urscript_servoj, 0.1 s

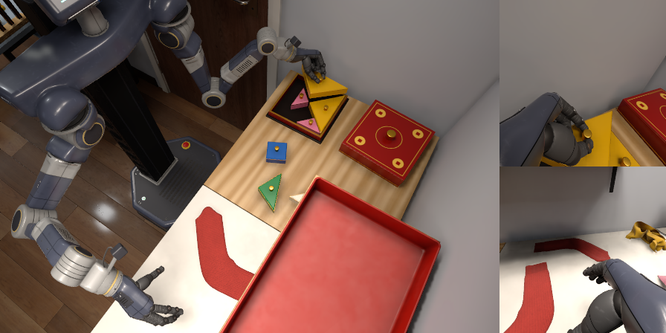R joints 88 63 -63 97 73 -69 38, 500 -421 931, 28 50 -82, 87 -50 0, 96, tips 15 -12 123, 21 106 124, 4 106 125, -13 107 122, -28 104 102. L joints 18 21 17 113 -1 -78 53, 510 428 889, 69 -20 -70, -28 -96 0, 3, tips 14 -33 124, 16 -58 125, 7 -44 66, -10 -42 58, -22 -41 53. Torso joints 469. Base. Camera 744 -362 1806, -26 35 -90, 85 53 -4
servoj([1.5348, 1.1055, -1.0940, 1.6869, 1.2712, -1.2067, 0.6670]) # right
rq_move(0) # right
set_thumb([0.015, -0.012, 0.123]) # right
set_index([0.021, 0.106, 0.124]) # right
set_middle([0.004, 0.106, 0.125]) # right
set_ring([-0.013, 0.107, 0.122]) # right
set_little([-0.028, 0.104, 0.102]) # right
servoj([0.3148, 0.3703, 0.2888, 1.9776, -0.0096, -1.3590, 0.9291]) # left
rq_move(247) # left
set_thumb([0.014, -0.033, 0.124]) # left
set_index([0.016, -0.058, 0.125]) # left
set_middle([0.007, -0.044, 0.066]) # left
set_ring([-0.010, -0.042, 0.058]) # left
set_little([-0.022, -0.041, 0.053]) # left
set_torso([0.469])
set_base([0.000, 0.000, 0.0000])

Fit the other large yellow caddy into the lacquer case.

servoj([0.3313, 0.3593, 0.2994, 1.9708, 0.0143, -1.3468, 0.9043]) # left
rq_move(255) # left
set_thumb([0.016, -0.040, 0.122]) # left
set_index([0.017, -0.052, 0.123]) # left
set_middle([0.006, -0.044, 0.065]) # left
set_ring([-0.011, -0.042, 0.058]) # left
set_little([-0.021, -0.041, 0.053]) # left
set_base([0.000, 0.000, -0.0001])
